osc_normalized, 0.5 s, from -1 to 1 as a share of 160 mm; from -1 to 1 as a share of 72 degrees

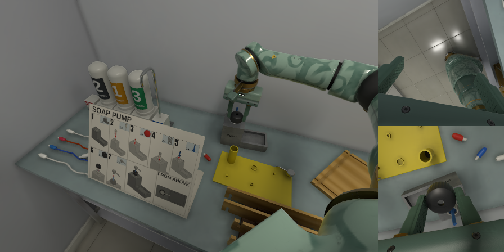R 444 -426 208, 0 1 -100, 79 61 0, 43. L 471 392 360, 0 0 -100, 0 -100 0, 110. Base. Camera 103 -39 654, 61 -34 -72, -49 -87 0

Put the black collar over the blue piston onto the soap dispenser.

[0.270, -0.270, 0.040, 0.001, -0.002, -0.032, 0.38, 0.000, 0.000, 0.000, 0.000, 0.000, 0.000, -1.00, 0.000, 0.000, 0.000]
